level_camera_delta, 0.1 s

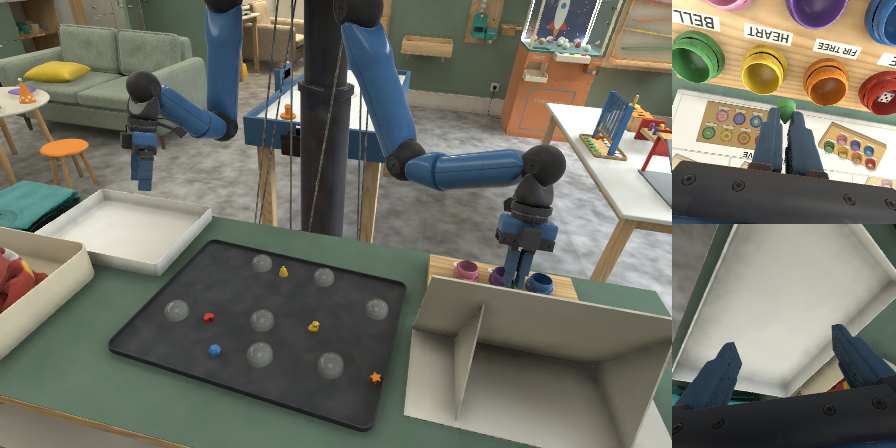R -464 491 918, -12 95 -29, 54 -18 -82, 94. L 368 513 611, -8 95 -30, 97 0 -23, 11. Base. Camera 625, 2 55 84, 100 -4 0

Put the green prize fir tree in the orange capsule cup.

L537505497500500499496 B500500500
